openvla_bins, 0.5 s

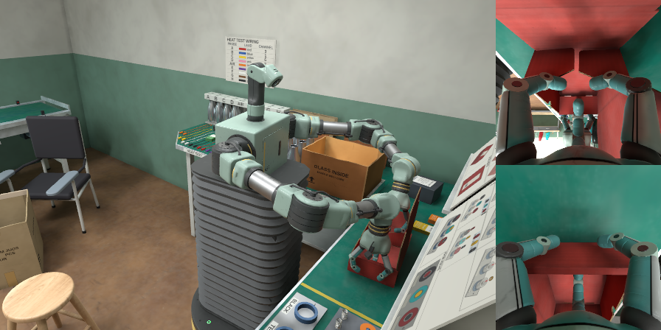R 398 342 1111, -2 92 38, -45 -35 82, 61, tips 0 -39 141, 34 20 141, -32 18 141. L 517 242 1255, -25 97 4, 97 25 0, 37, tips 0 26 132, 23 -14 132, -23 -13 132. Base. Camera 801, 1 -91 -41

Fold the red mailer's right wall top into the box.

128 128 129 129 128 128 113 128 128 128 128 128 128 127 129 129 128 128 128 128 128 128 77 128 128 128 128 129 129 128 128 128 128 128 128
